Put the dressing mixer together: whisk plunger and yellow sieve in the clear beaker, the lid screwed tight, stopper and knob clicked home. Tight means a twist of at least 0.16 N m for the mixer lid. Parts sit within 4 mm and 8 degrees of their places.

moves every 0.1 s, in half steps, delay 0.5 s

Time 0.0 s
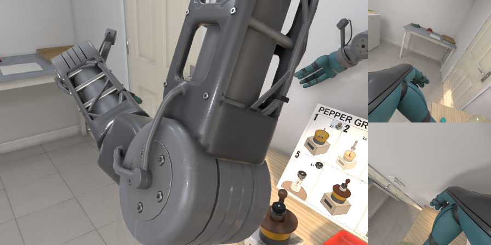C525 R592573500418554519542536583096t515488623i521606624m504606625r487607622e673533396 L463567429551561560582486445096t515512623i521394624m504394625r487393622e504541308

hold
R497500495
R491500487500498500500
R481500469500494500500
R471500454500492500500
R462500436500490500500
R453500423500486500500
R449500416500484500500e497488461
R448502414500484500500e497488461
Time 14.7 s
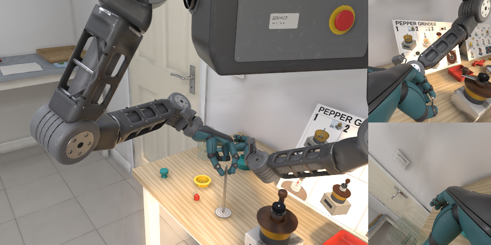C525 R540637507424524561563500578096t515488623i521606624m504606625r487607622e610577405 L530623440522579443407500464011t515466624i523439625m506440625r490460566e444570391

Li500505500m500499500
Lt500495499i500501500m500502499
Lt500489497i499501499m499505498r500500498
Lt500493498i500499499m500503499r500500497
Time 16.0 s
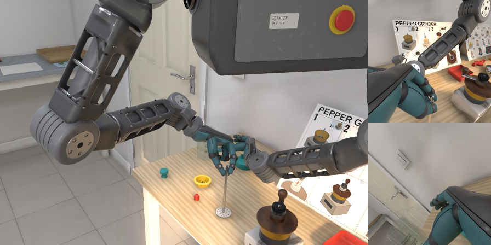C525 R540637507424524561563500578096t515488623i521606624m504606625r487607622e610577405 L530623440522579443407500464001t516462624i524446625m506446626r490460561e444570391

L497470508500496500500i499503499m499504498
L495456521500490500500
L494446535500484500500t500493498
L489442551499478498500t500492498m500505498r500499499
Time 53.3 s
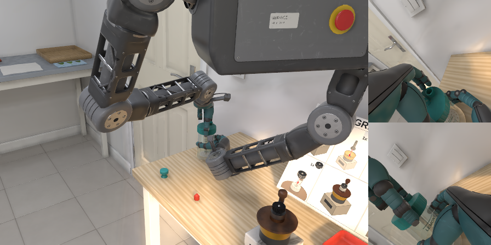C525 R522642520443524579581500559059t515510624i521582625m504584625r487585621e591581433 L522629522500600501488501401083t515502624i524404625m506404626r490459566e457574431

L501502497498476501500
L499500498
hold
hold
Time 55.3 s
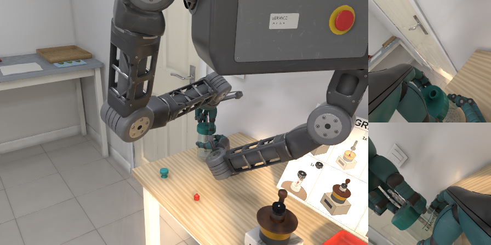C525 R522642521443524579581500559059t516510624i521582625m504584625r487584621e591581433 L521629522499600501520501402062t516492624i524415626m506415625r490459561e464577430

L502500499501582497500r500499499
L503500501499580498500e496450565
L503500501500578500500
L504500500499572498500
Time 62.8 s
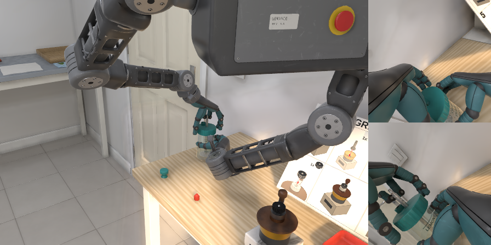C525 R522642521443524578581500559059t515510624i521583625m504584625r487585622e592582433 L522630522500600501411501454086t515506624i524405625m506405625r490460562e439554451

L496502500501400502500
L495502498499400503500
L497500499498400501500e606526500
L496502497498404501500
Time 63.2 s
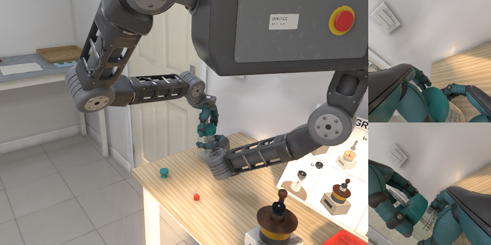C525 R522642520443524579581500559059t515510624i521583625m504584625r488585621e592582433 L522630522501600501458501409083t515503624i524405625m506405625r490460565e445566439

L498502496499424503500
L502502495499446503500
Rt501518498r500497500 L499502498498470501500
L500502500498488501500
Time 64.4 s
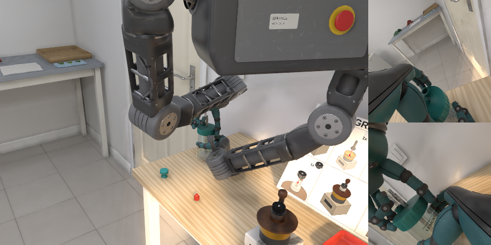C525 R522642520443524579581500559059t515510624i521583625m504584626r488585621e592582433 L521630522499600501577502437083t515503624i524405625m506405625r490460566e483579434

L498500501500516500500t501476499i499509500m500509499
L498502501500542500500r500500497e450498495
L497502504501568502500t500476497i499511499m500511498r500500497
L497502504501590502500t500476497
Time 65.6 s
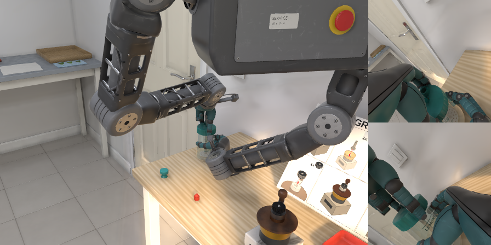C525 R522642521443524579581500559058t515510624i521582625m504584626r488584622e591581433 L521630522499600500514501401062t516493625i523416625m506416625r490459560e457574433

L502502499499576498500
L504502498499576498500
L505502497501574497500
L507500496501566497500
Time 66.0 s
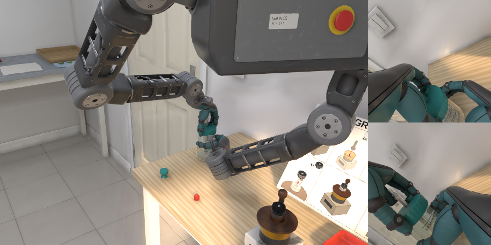C525 R522642521443524579581500558058t516510624i521583626m504584626r488584622e592581433 L522631522500600501436501423062t515493625i524416626m506415625r490458557e441561443

L506500494499552498500t495475497r500499500
L505502497499530498500
L504502495t490476497i501511500m502508499
Lt488476497
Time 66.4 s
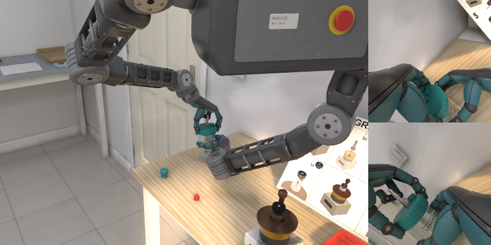C525 R522642521444524579581500558058t516510624i521583626m504584626r488584622e591581433 L521631522500600501406500466062t518492625i523415625m505416625r490458556e440551455

Lt487476497i502511500
Lt494485499i501507500m501505499
Lt498496500i500502500m500501500
Rt499524496 Lt500501500i499498500m500498500
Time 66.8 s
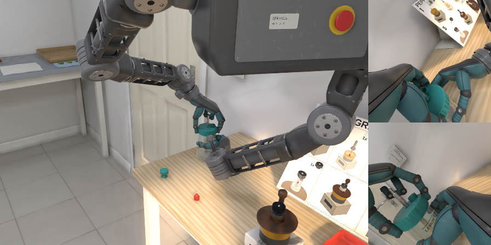C525 R523642521444524579582499557058t516510625i521582625m504584625r488584622e591581433 L522631522501600501400501499061t523492625i522415625m504417625r490457556e445551460

Lt500503500i499496500m500496500
Lt499505500i500492500m500492500r500501501
Lt495510500i501490500m501488500r500502505
Lt492510500i502493500r500501505
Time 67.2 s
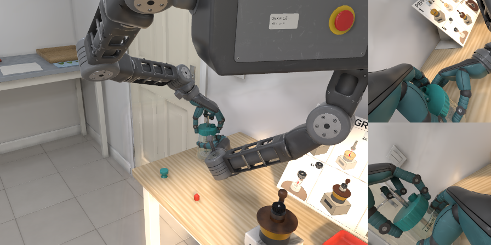C525 R523642520445524580582499557058t516510625i521582625m504584625r488584622e591581433 L522631522501600501400501499061t523492625i522414626m504417625r490457556e445551460

Lt493505500m502495500r500501505
Lt497500500r500501505
Lt499498500r500501505
hold
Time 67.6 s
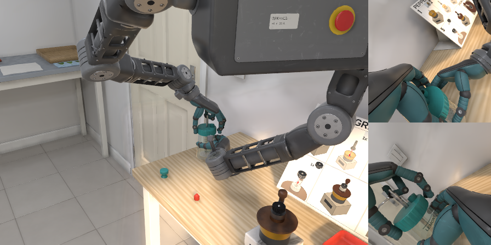C525 R522642520444524579581500558058t515510624i521582625m504584625r488584622e591581433 L522631521501600500400501501071t523497624i521410626m504412625r490457556e445551460

hold
L500494500
L500484500
L498468501
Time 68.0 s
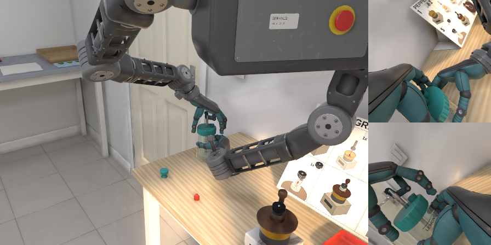C525 R522642520443524579581500559058t515510624i521582625m504584625r488584622e591581433 L522631521502600500400502502087t516505625i523403626m506403625r490459563e445551460

L498452501
L498438501
L500432500
L499444498
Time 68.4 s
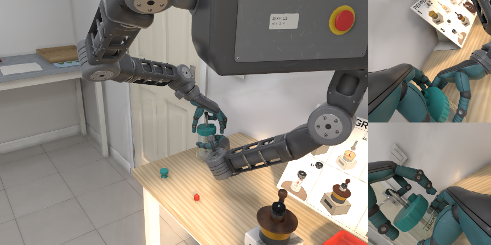C525 R522642520443524579581500559058t515510624i521582625m504584625r488584622e592581433 L522630521502600500400502502086t516504625i523403626m506403625r490459566e445551460

L500462500
L500482500
hold
hold
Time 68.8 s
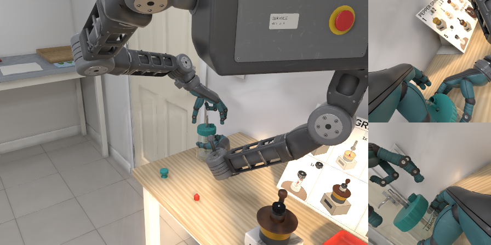C525 R522642520443524579581500559058t515510624i521582625m504584625r488584622e592581433 L522620521502600501400502502086t515504625i523403626m506403625r490459566e441547460

hold
L500500500i500499500m500501500
Lt500502500i498497500m499514498
Lt500505499i495494499m499540483
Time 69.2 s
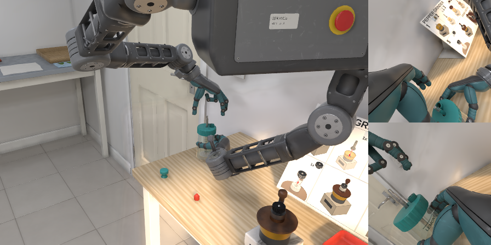C525 R522642520443524579581500559058t515510624i521582625m504584625r488584622e592582433 L522613521502600500400502502086t515504625i523403626m506403625r490459566e439544460

Lt500507499i493493499m499546464
Li494495498m501535454
Rt501524496i499486498 Lt500504499i498498499m500514468
Li499499500m501504486
Li499497499m501501496
Li499497499
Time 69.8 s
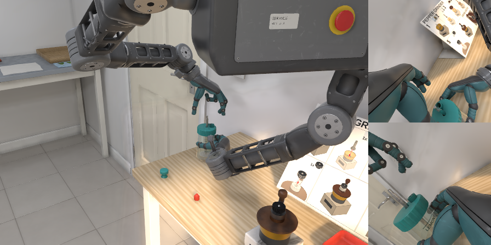C525 R522642520443524579581500559058t515510624i521582625m504584625r488584622e592581433 L522613521502600500400502502080t515506624i521400625m505422621r490459566e439544460

Lm500500499
Rt501512499i500493499m500497499r500498500 L498498496t500483501i500511501
Rt500500501i500500501m500499500r500500501 L496496493497498499500
R500500500500502500500t500498500i500502500m500502500r500502500e501500511 L492494481494492497500t500486501i500513501
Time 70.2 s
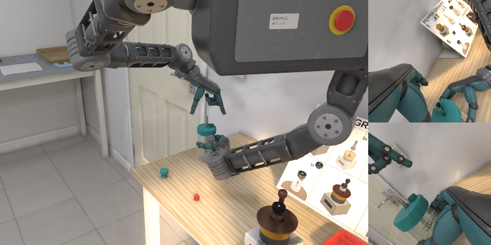C525 R522642520443524579581500559058t515510624i521582625m504584625r488584622e592581433 L522613521502600500400502502070t515512623i516397625m506456576r490459566e439544460

R499500498500504500500t500496500i500504500m500504500r500504500e501500515 L488496468489486497500t500488500i500513500
R497500499500504500500t500490500i500510500m500511500r500510499e499500514 L481502451486482494500t500486500i500513500
R498500501500504500500t500480498i500517500m500521500r500520500e497500511 L476510438480476492500t500487500i500512500
R500500500500504500500i500518499e496500509 L471520427477470490500t500490500i500512500
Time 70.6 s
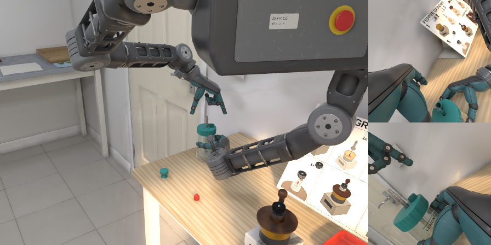C525 R522642521443524579581500559058t515510624i521582625m504584625r488584622e591581433 L522612521502600500400502502066t515508624i515398625m506457574r490459566e439544460

R499500498500504500500e496498509 L467532420476468488500t500499500i500503500
R502498495t500497500e504500507 L468540418476468488500t500494499i500508499m500500498r500500498
R507496492e514502501 L468546418474468489500t500497500i500503500m501500500r500501500
R514494484500498500500e531506495 L470548421474468489500t500496499i500506499m500500499
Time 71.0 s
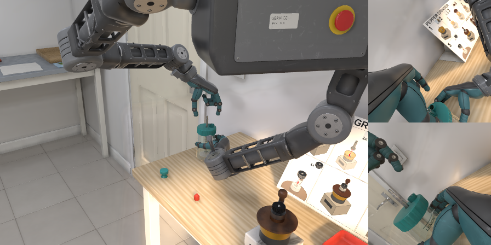C525 R522642520445524580582500557070t515504624i521588626m504589626r488590622e592581435 L520612515504600494400504493037t515488625i515416625m506457574r490459566e434544456

R520492474500494500500e546506489 L470552421474468489500t499500500i500500501m500500501r500500501
R528490463500494500500e557506479 L471556420476468488500t500495499i500505499m499500500
R535488459501494502500 L474560421476468488500t500501500i500499500m500500501
R538486453 L476562425474468489500
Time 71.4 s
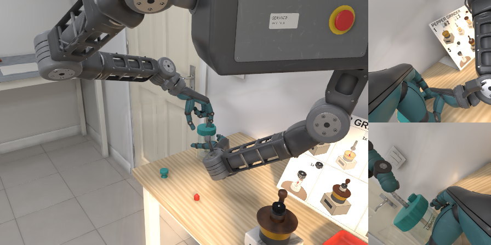C525 R522642520447524581584500555096t515487622i521604625m504607625r488606622e591581437 L514617498515597480405508470024t515480624i515426625m506456574r490459565e425545442

R541484449 L480564432474468489500t500503501e497510452
R535486454 L484560443479472491500
R525490466 L488554452483476493500
R514492484 L494540467487482493500
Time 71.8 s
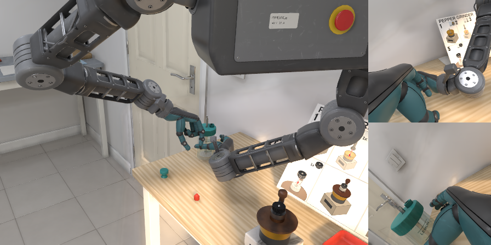C525 R526640515444525579582500557096t515487623i521604625m504607625r488606622e600582435 L508628481529590468415508447018t515476624i515430625m506457574r490460566e419546427

R506496494 L497528481491488496500
L498514492
L499506498
L500500500500500500500
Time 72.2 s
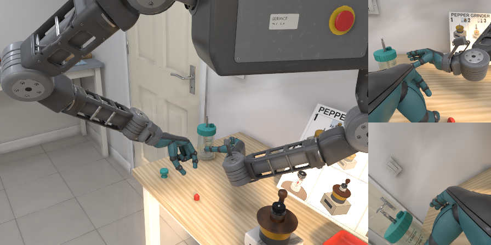C525 R534638505443524578581500559096t515487623i521604625m504607625r488606622e612582427 L504640466544581461430503429020t515478624i515429625m506457574r490460566e418548417

L502500499
hold
hold
L500500500
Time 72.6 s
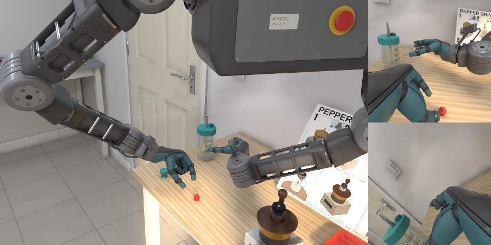C525 R536637503443524579581500559096t515487623i521604625m504607625r488606622e614582425 L504646461550577460437500422020t515478625i515429625m506457574r490460566e420551412

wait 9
L504506498
L507512496
L515522490
L519530488
L521534484
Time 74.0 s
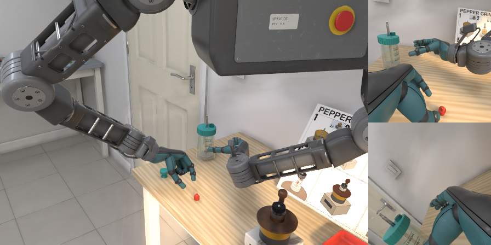C525 R536637503443524579581500559096t515487623i521604625m504607625r488606622e614582425 L504646461550577460437500422020t515478625i515429625m506457574r490460566e420551412

L519530485
L516524487
L511518492
L506512494
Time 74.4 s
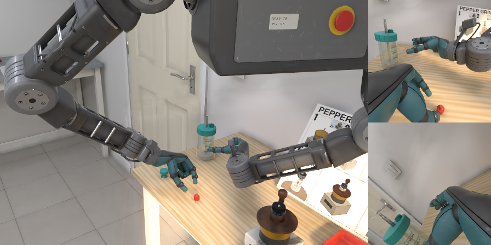C525 R536637503443524579581500559096t515487623i521604625m504607625r488606622e614582425 L505649460550577460437500422020t515478625i515429625m506457574r490460566e422553412

L504508495
hold
hold
Lt498500500
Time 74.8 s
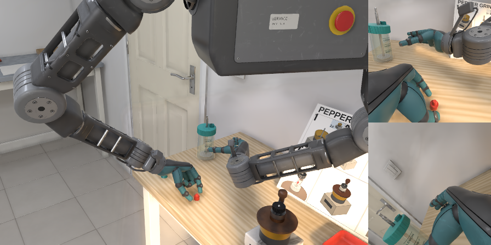C525 R536637503443524579581500559096t515487623i521604625m504607625r488606622e614582425 L510655457550577459437500423020t515478625i515429625m506457574r490460566e426558411

hold
Lt497500500
hold
Lt496500500
hold
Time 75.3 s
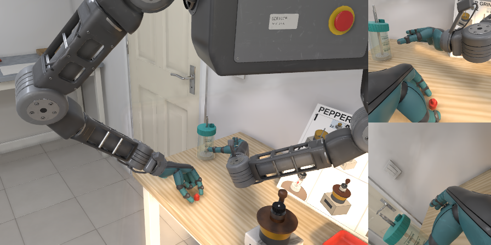C525 R535637503443524579581500559096t515487623i521604625m504607625r488606622e614582425 L510656457550577459437500423020t517478625i515429625m506457574r490460566e427559411

hold
L504504498
L504506498t496500499
L505506497
Lt495500499
Lt497499500
Lt499492499i500507499m500500498r500500499
Lt500485497i501513497m500500497r500500497
Lt500483496i502515496m500500497
Lt499489498i501508498m500500497r500500497
Lt499500501i500499501m500500497r500500497
Lt498508502i499492502m500500497
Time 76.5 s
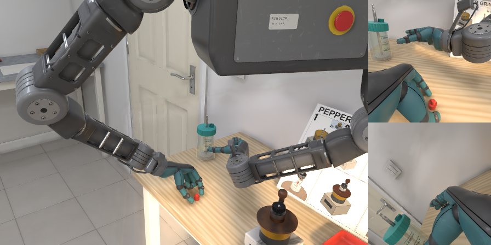C525 R535637503443524579581500559096t515487623i521604625m504607625r488606622e614582425 L510656457550577459437500423021t516479624i516429625m506457574r490460566e427559412

Lr500499498
Lt498508501i499493501m500500501r500499501
Lt498501501i499500501m500500503r500500503
Lt498497500i500504500m500500502r500500502
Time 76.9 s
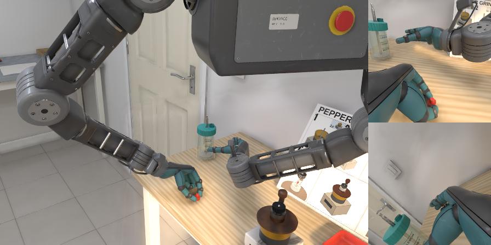C525 R535637503443524579581500559096t515487623i521604625m504607625r488606622e614582425 L511657456550577459437500423005t517468622i516439623m506457570r490460562e427559411

Lt498496500m500499499r500500499
Li500504499m500500497
Lt498496499i500503499m500500497r500499497
Lm500500498
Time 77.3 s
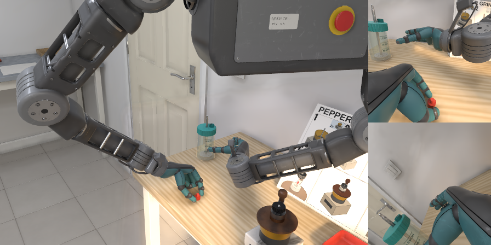C525 R536637503443524579581500559096t515487623i521604625m504607625r488606622e614582425 L511657456550577460437500423012t517472623i516433624m507457569r490459561e427559411

hold
hold
Lt498498500
hold
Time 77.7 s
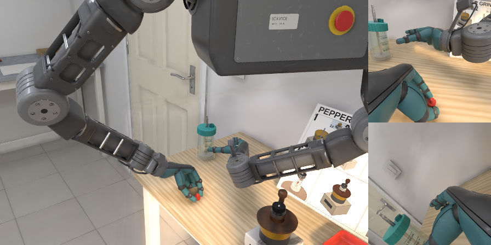C525 R535637503443524579581500559096t515487623i521604625m504607625r488606622e614582425 L511657456550577459437500423008t517470624i516437624m507456568r490459561e427559411

hold
Li500501500
hold
hold
Lt498497499i500502500
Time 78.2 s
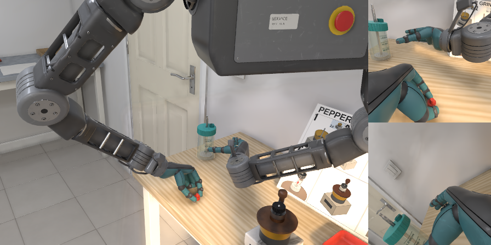C525 R535637503443524579581500559096t515487623i521604625m504607625r488606622e614582425 L511657456550577459437500423007t518469623i516438624m507456567r490458559e427559411

hold
hold
hold
hold
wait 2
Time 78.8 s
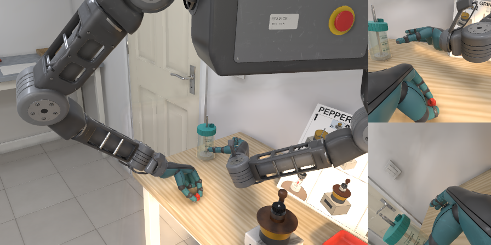C525 R535637503443524579581500559096t515487623i521604625m504607625r488606622e614582425 L511657456550577459437500423007t518469624i516438624m507456567r490458559e427559411

hold
L502498499501500502500
L500490500503500505500
L497474508508500511500t499498500i500501500e475468520
L495460516514500518500t500499500
L492462520515500519500m500500501r500501501
L495470516513500516500
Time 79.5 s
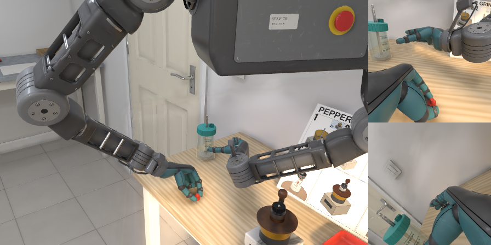C525 R535637503443524579581500559096t515487623i521604625m504607625r488606622e614582425 L511657456550577460437500422006t518469623i516439624m507456567r490458559e427559411

L496474514511500512500
L499474514511500512500
L499476514511500512500t501499500
L497476515512500514500
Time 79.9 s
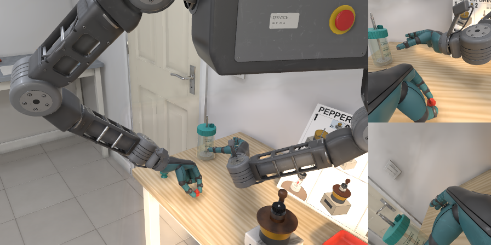C525 R536637503443524579581500559096t515487623i521604625m504607625r488606622e614582425 L510653457545581463437500422006t516468623i516438625m507456567r490458559e422553415

L492468527518500522500m500500501
L485460544527500533500e510520443
L481456558533500541500t500498500
L476460569538500546500i500502500
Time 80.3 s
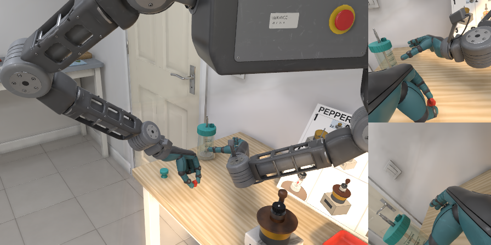C525 R535637503443524579581500559096t515487623i521604625m504607625r488606622e614582425 L509647462535589472437500422006t516468623i516438625m507456567r490459560e418547420

L474470579540500549500
L473488582541498551500i500503499
L476510578543498552500t500497499i500504499
L478538570544500554500t501496499i500504499
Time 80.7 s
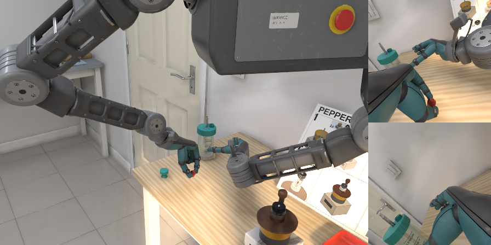C525 R536637503443524579581500559096t515487623i521604625m504607625r488606622e614582425 L507641466524595481437500423006t517469624i516438625m507456568r490459560e419549411

L482562557541500553500m500500499
L490578541540500549500r500499499e581562495
L495582525534502543500e579554499
L500576513527502533500t500496499m500499499e569542502
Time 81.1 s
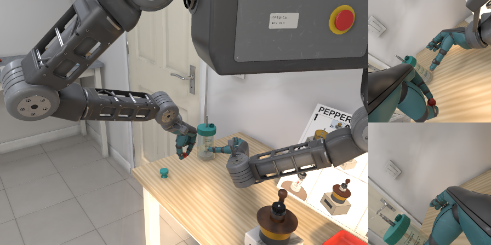C525 R536637503443524579581500559096t515487623i521604625m504607625r488606622e614582425 L500634484487599510437500422006t517468624i516438625m507456568r490459560e424556407

L503560505519502524500
L503540501510502515500
L502522499t500497499
L500512500t500498500
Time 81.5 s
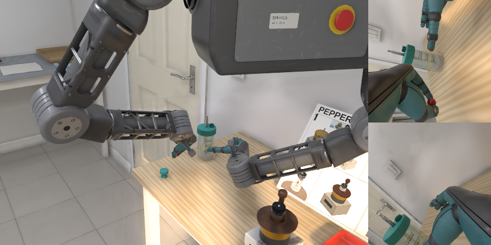C525 R536637503443524579581500559096t515487623i521604625m504607625r488606622e614582425 L495644498454581537438500422005t517468624i515438625m507456567r490459560e439568407

L500506500500500500500m500501501r500500501
hold
Lr500501501
Lt503496499
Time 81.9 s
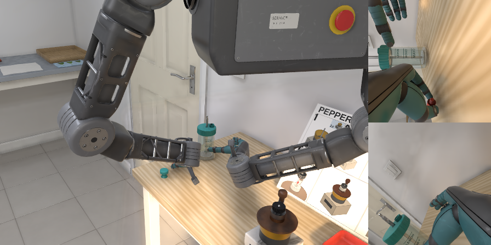C525 R536637503443524579581500559096t515487623i521604625m504607625r488606622e614582425 L494656500441565548437500422005t517468624i515438625m507455566r490458559e450575407

hold
Lt503495499i500504499
Lr500499499
Lt502497499i500503499r500500499
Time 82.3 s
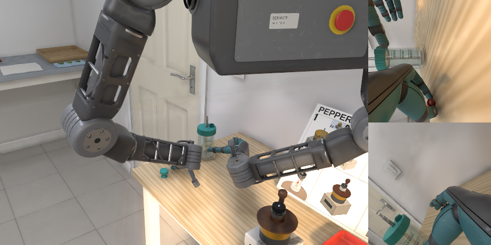C525 R536637503443524579581500559096t515487623i521604625m504607625r488606622e614582425 L495657500440564548437500422006t515468624i515439625m507456567r490458560e451575407

Lt501499500i500501500r500501500
Lt500502500i500499500r500501501
L499504498t500504500i500496500
Lt500506500i500494500
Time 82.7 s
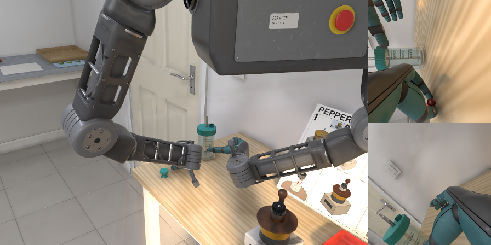C525 R536637503443524579581500559096t515487623i521604625m504607625r488606622e614582425 L495657500440564548437500422005t515468624i515439625m507456567r490459560e451575407

Lt501507500i500492500m500500502r500500503
Lt501506501i500492501m499500505r500500504
Lt501505501i499493501r500500504
Li500494501m500501503
Lt502503500i500496501m500500502r500500502
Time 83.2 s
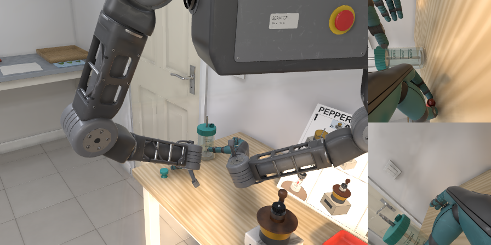C525 R536637503443524579581500559096t515487623i521604625m504607625r488606622e614582425 L494657500440564548437500422007t514470624i515438625m507456567r490459560e451575407

Lt502502500m500500502
Lt502496500i501502500
Lt502488498i501510498m500499499r500500498
Lt502482496i502516496m500500497r500500497
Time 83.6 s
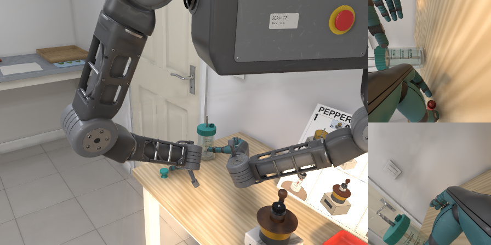C525 R536637503443524579581500559096t515487623i521604625m504607625r488606622e614582425 L494657500440564548437500422017t514476624i515430625m506457571r490459564e451575407

Lt502484496i502516496m500500497r500500497
Lt501495499i501507499m500500497r500500497
Lt500503501i499497501m500500497r500500497
Lt500507502i499494502m500500497r500500497
Lm500500499r500499500
